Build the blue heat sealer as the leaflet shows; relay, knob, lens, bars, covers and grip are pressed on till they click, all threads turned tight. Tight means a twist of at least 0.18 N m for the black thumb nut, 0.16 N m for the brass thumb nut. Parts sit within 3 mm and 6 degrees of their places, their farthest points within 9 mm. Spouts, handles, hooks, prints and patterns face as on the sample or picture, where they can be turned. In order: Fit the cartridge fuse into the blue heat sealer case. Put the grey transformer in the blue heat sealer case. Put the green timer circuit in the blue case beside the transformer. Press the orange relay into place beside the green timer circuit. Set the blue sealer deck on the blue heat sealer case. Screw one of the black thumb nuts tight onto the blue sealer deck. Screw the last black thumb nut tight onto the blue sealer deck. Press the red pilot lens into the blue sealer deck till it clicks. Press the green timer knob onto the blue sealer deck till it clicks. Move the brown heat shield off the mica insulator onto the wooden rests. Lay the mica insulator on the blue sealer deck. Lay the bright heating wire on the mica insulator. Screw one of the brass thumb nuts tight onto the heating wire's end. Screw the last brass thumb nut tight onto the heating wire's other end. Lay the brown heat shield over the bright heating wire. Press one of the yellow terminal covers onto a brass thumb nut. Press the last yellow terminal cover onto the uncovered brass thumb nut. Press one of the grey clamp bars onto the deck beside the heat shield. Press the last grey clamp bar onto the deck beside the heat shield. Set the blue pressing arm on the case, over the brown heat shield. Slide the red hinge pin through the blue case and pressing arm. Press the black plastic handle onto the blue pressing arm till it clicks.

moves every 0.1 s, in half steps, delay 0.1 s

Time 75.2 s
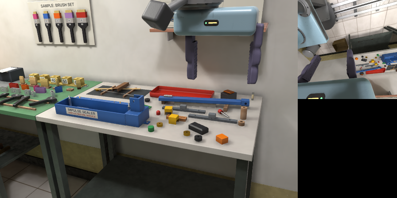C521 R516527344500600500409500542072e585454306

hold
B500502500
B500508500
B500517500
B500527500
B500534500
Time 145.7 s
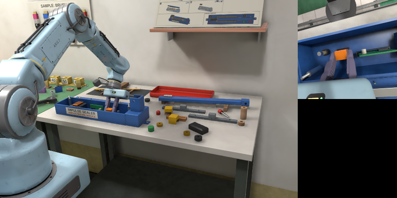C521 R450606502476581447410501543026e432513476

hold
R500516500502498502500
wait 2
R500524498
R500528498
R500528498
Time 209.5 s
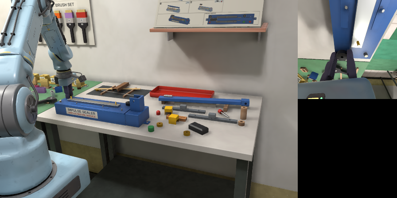C521 R402598530500600501454501411025e405496467

R490500508498614500500
R490500510500616500500
R494500512500614500500e448520500
R496500512500616500500
R500500514500616500500
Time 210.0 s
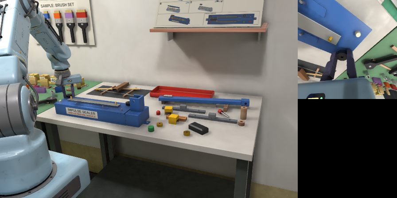C521 R400598532500600500401500489025e391500467

R502500512500614500500
R506500512500614500500
R508500510500616500500
R510500508500616500500e462532502
R512500506500614500500e462532502
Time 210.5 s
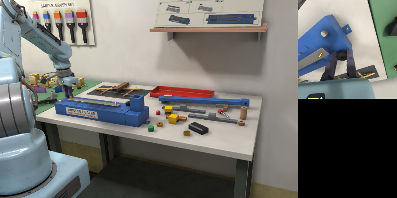C521 R402598535500600500445500584025e381507467

R512500504500614500500e466530500
R512500500500614500500e470530500
R512500498500616500500e468532498
R512500494500614500500e468532498
R510500492500616500500e468532498
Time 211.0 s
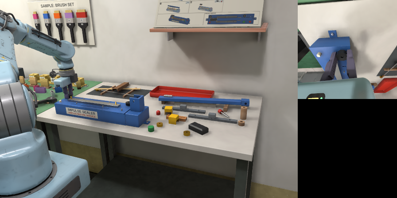C521 R405598536500600500548500588025e373516467

R508500490500616500500e468532496
R506500488500616500500e466536494
R504500486500612500500e468536494
R500500486500614500500e468540494
R498500486500614500500e468540492
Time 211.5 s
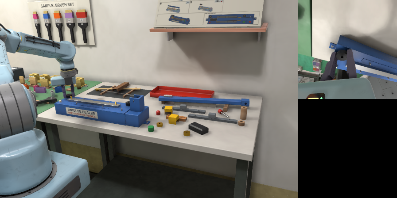C521 R407598533500600501599500486025e364526466

R494500488500612500500e470546494
R492500488500612500500
R492500492500590500500
R494500494500562500500
R496500498500532500500
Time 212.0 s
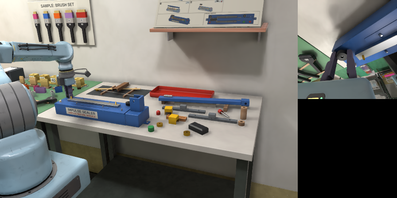C521 R406598530500600501556501417025e357536465

R498500498500510500500
hold
R498500500
R498500500500498500510
R502500496500496500508
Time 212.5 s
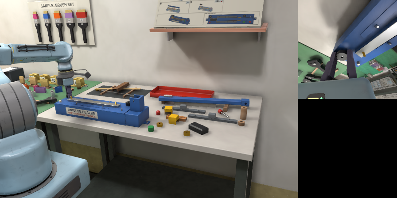C521 R406598530500600501547501412025e357537465

R504500496500488500500
R508502498500472500500
R508502502500452500500
R508500508500424500500
R508500512500402500500
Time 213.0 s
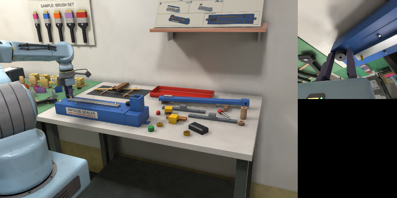C521 R407598531500600501582500443033e360532465

R508500514500392500500e530462510
R504500514500390500500e530468510
R500500516500388500500
R496500516500390500500
R494498514500390500500
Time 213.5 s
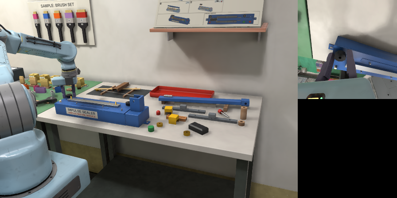C521 R408599534500600501594500533033e368522467

R492498512500390500500
R488500510500392500500
R486500508500392500500
R486500504500390500500e524476502
R484498502500390500500
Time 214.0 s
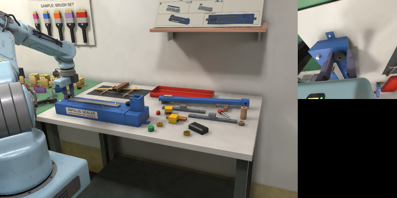C521 R404599537500600501518499598033e377513468

R484500498500392500500
R486500494500392500500
R488500490500390498500
R488500490500390498500
R492500488500392500500
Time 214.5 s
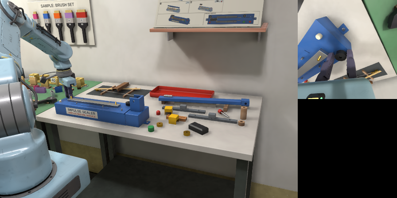C521 R400599535500600501424500565033e385505468

R494500486500392500500e530476496
R496498484500392500500e530478498
R498500484500390500500
R506500486500390500500
R508500486500390500500
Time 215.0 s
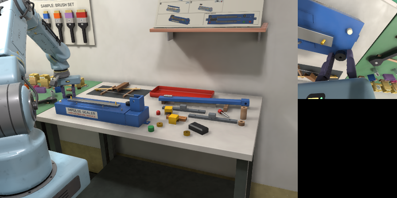C521 R400599531500600501406500466033e395498467

R508500488500392500500
R510500490500388500500
R514500492500392500500
R516500494500392500500e542494502
R516500498500390500500
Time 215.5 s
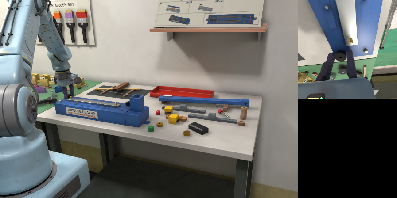C521 R403599529500600501482501402033e408495467

R514500502500396500500
R512500506500416500500
R506500506500442500500
R500500504500470500500
R500500502
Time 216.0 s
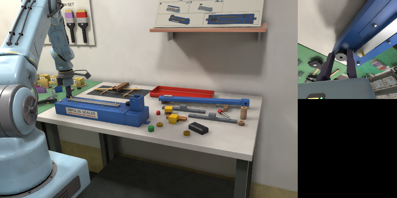C521 R405598530500600501548501412033e416496468

hold
R500500500500500500500
hold
R500500500500502500486
R500500500500508500500
R498500500500518500500
R496500500500536500500
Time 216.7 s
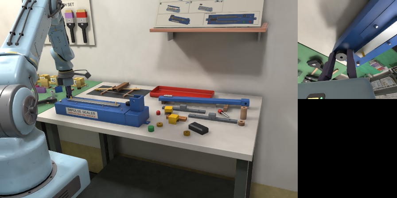C521 R405599530500600501545501410026e416496468

R494500498500556500500
R490500498500582500500
R488500500500604500490
R488500502500612500500e448502496
R488500504500614500500e444506496
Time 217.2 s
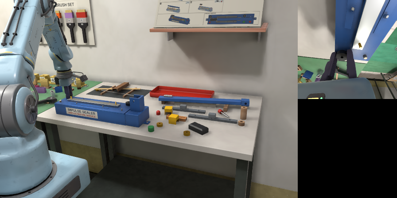C521 R402599530500600501464501407025e406496467

R490500506500612500500
R492500510500612500500
R494500512500614500500
R496500512500614500500
R498500514500614500500
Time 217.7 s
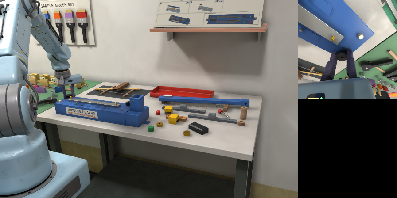C521 R400599532500600501401500488025e393499467

R502500514500612500500e456526502
R504500514500614500500e456528502
R506500512500612500500e462528502
R510500510500614500500e466530504
R512500508500614500500e468530502
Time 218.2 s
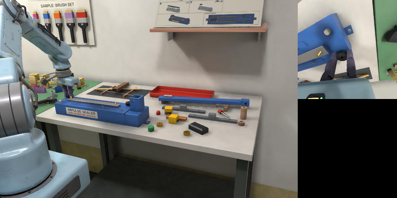C521 R402599535500600500442500582025e382507467

R512500506500612500500e468530502
R514500504500612500500e470530502
R514500500500612500500e470530500
R514500498500612500500e470532500
R512500496500612500500
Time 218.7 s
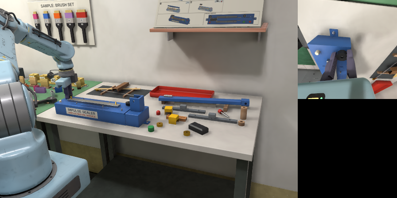C521 R404599536500600500534500594025e374515468

R512500492500614500500
R510500490500616500500
R508500490500614500500
R504500490500596500490e470536494
R502502492500576500490
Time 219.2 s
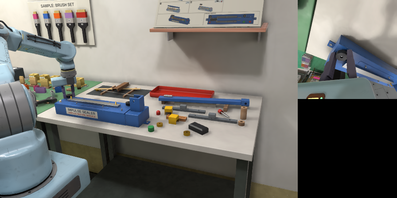C521 R407599534500600501598500519026e366523467

R502502494500558500490
R500502494500542500490
R500502496500524500490
hold
hold
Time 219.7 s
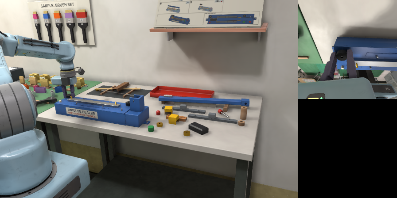C521 R407599532500600501598500481025e363526466

hold
hold
R500502500500504500510
R500502500500504500506
hold
hold
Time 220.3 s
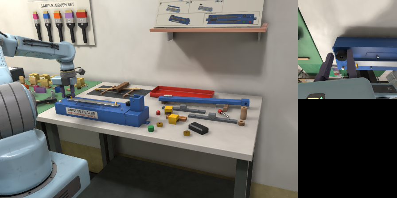C521 R407599532500600501598500479031e363527466

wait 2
R500496500
R502492500
R504480498
R506472498
R510468498498496500500
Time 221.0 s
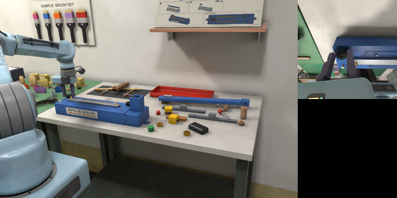C521 R408596532500600501598500479031e364524466

R524468494498488500500
R554478486500472500500
R586490479500458500500
R608496473500450500500
R616498471500444500500e572464520
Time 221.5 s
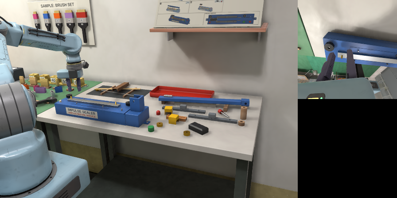C521 R422590528500600501600500503031e375514468

R618500469500442500500
R620502469500442500500
R616500469500442500500
R610498471500444500500
R612500471498444498500
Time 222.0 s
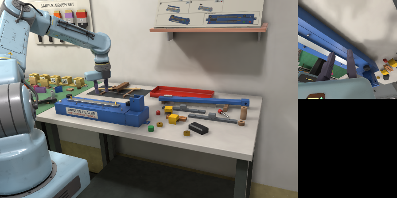C521 R454590519500600501584500555031e399505472

R618500471500444498500
R620500471500442500500
R618498469500442500500e602494497
R618500469500442500500
R612506471500444500500
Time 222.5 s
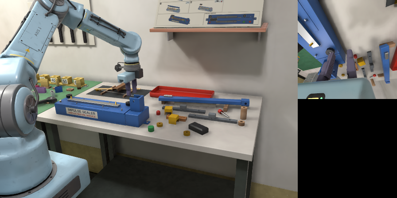C521 R486590511500600500543500590031e428502471

R592522475500454500500
R566540482500468500500
R534546492500482498500
R512540498
R498524500
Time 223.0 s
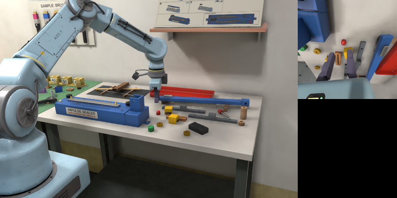C521 R504599506500600500512500599031e443508471

hold
R500500500
hold
R500502500
R500514500
R500530500
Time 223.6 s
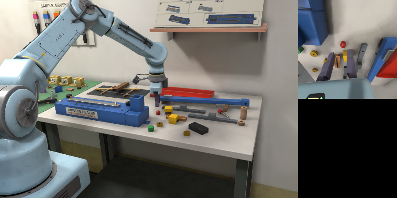C521 R504601506501600500512500599031e443509471

R500542498
R500546498
R500536496
R500520496
R500506496
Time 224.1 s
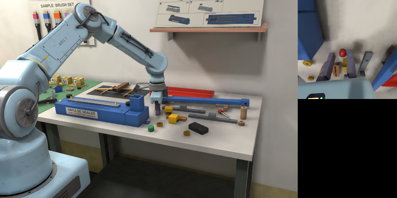C521 R504611505501600500512500599031e445514473

hold
hold
hold
R500500500500500500478
hold
hold
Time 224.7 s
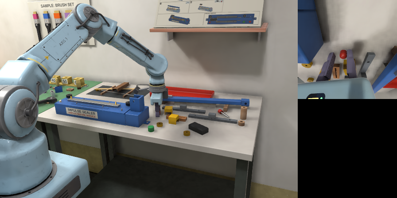C521 R504612505501600500512500599025e445514473

hold
hold
hold
hold
hold
R500490500
